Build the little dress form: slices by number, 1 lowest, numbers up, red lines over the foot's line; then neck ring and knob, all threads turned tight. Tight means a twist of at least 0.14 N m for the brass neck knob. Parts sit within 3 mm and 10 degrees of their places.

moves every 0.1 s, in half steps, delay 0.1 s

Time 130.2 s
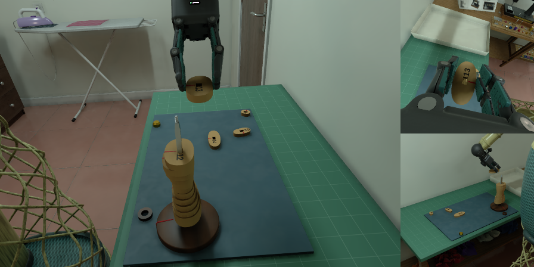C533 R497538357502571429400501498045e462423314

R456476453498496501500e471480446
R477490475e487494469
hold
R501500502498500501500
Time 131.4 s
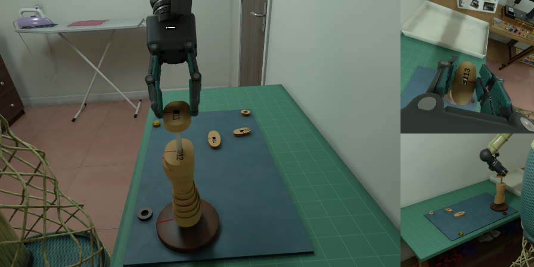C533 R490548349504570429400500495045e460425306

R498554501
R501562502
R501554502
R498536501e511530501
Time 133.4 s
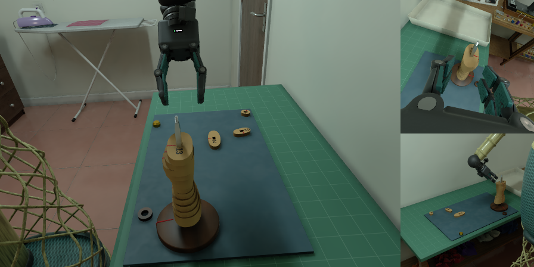C533 R491553376503570429400500495059e468432327

R523560613e524568599
R522572606502500499500e521580594
R524580599
R528588594502500499500
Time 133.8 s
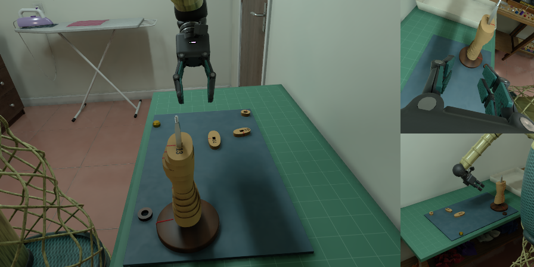C533 R497567401503570428400500496059e474447350

R528596588
R526600582
R525602581
R525602581502500499500
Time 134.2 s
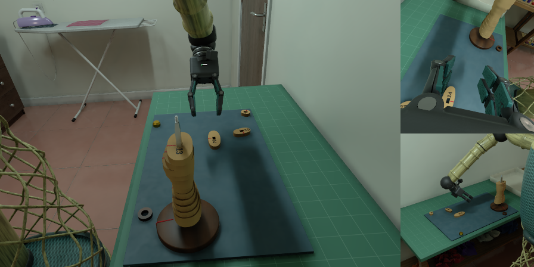C533 R503588421502570428400500497059e474468371

R522590570
R516568554502498499500
R511542532
R505518512
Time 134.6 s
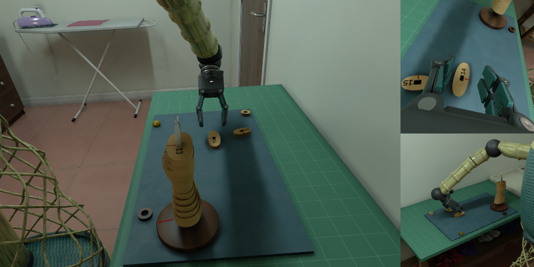C533 R507605435501570429400499498059e469489388

hold
hold
hold
R502500499
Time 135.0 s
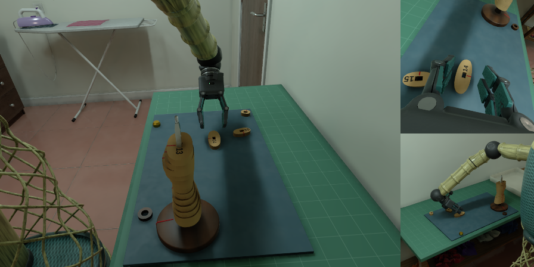C533 R507606436502570429400500497059e468492390

R502500499
R503500497
hold
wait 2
R500516487
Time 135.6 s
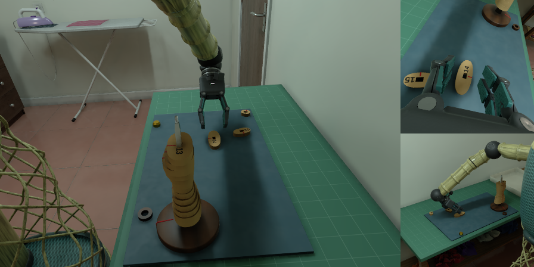C533 R508606435502570429400500497059e468492389

R500530474
R500534474
R500528484
R501520492
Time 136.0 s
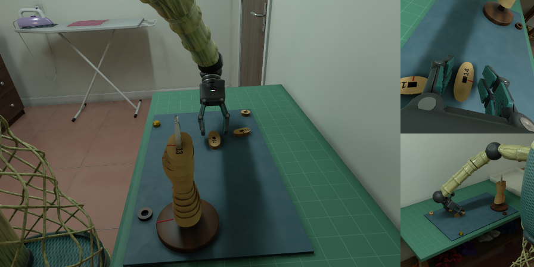C533 R508611431502570429400500497059e469495387

R501510494
R500504497
hold
hold
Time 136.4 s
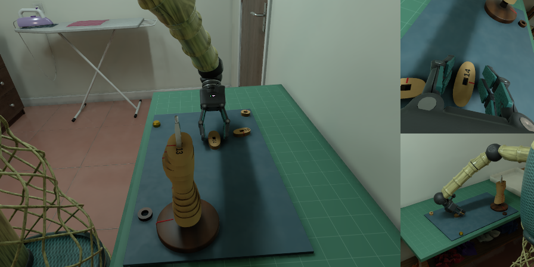C533 R508614430502570429400500497059e469497387

hold
hold
R497500500
hold
hold
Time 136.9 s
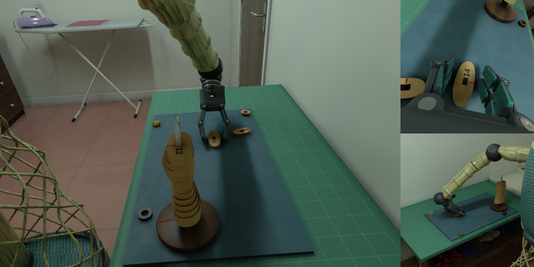C533 R508614430502570429400500497059e469497387

hold
R500500500500500500475
hold
hold
hold
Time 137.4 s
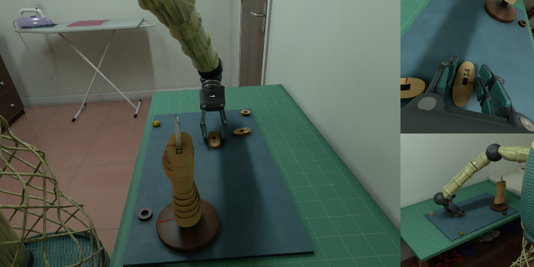C533 R508614430502570429400500497039e469497387

hold
hold
R500486500500500500494
R500466500
R497436490
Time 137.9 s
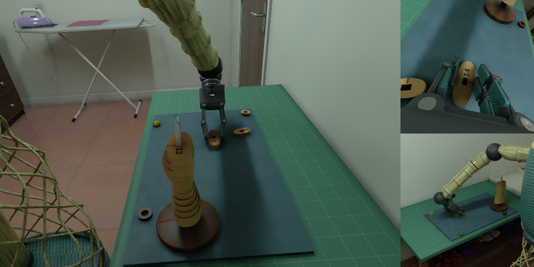C533 R508612430502570429400500497039e469496387

R493406472
R489390455
R487390441
R485396432
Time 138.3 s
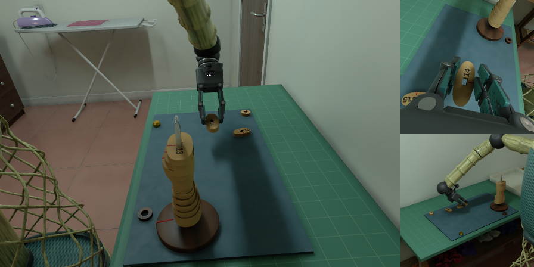C533 R506592423503571429400501496039e473478378

R484400427
R481404423498500501500
R480406418
R481408414
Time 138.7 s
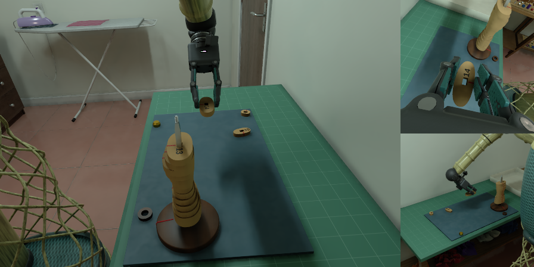C533 R502571406504571429400501495039e475456360

R482412412
R479418408
R479422406498500501500
R478428401
